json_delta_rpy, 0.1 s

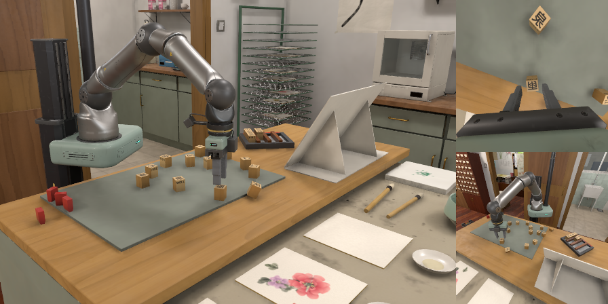R 595 -350 72, 0 0 -100, 4 100 0, 42. Base. Camera 835 -1341 468, -21 93 -30, 98 22 1

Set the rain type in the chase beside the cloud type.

{"arm": {"position": {"x": -0.3, "y": -0.2, "z": -8.0}}}
